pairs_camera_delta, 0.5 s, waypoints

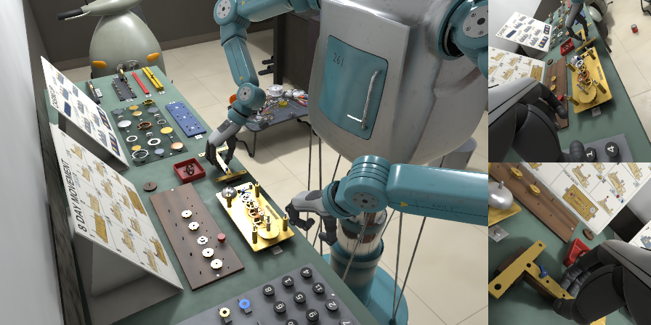R -69 -1 1189, 0 82 57, -91 23 -34, 12, tips 15 33 124, 23 60 125, 6 60 125. L 133 145 778, 4 81 59, 74 37 -56, 22, tips 17 -21 107, 17 -73 108, 6 -43 74. Base. Camera 717, -4 -81 -59

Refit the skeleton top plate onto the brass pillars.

R: position x=+0 y=-9 z=-6 rotation rx=+0.0 ry=-0.2 rz=-0.1 grip=-12 thumb thumb_x=+0 thumb_y=+7 thumb_z=-2 index index_x=-1 index_y=-3 index_z=-1 middle middle_x=+0 middle_y=-3 middle_z=-1 | L: position x=+0 y=+0 z=+1 rotation rx=-0.1 ry=+0.1 rz=-0.3 grip=-1 index index_x=+0 index_y=-1 index_z=+0 middle middle_x=+0 middle_y=+0 middle_z=+0 | base forward=-1 left=+0 turn_left=+0.0
